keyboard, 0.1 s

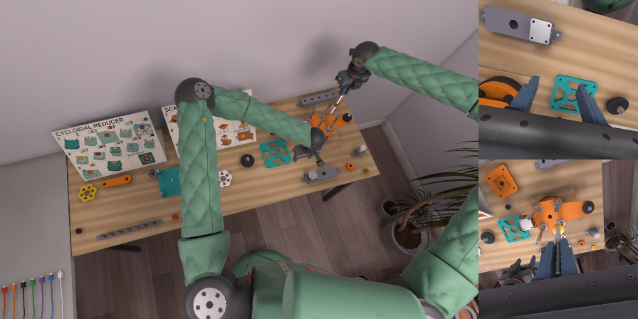R 422 937 646, 0 100 0, 97 -1 26, 9. L 286 1167 447, 0 100 0, -97 0 -26, 60. Base. Camera 1329, 0 94 35, 100 0 0

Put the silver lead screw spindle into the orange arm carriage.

R> a7 f17 s2 x9 L> d16 f11 s11
